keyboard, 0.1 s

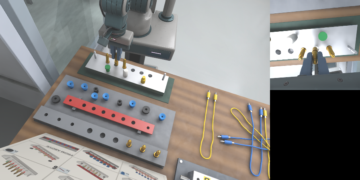R -28 506 464, 0 100 -1, -95 0 31, 11. Camera 588, 8 85 52, 100 -9 0

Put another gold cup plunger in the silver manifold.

> a1 x11
